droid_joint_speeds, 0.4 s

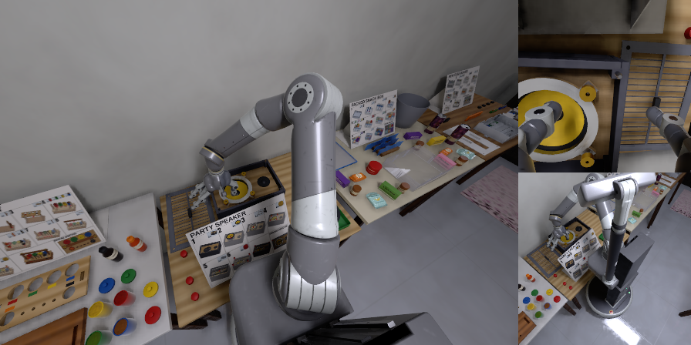R joints 26 43 51 115 -56 48 -55, 525 154 192, -1 9 -100, -5 99 9, 109, tips 0 -67 176, 30 125 157, 0 65 179, -30 124 157. Torso joints 815. Base. Camera 13 132 940, 61 -21 -77, -32 -95 0

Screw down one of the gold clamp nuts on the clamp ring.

[0.06, 0.07, 0.08, -0.03, 0.00, -0.01, -0.02, 0.28, 0.000, 0.000, 0.000, 0.000, 0.000, 0.000, 0.000, 0.000, 0.000, 0.000, 0.000, 0.000, 0.000, 0.000, 0.000, 0.000]
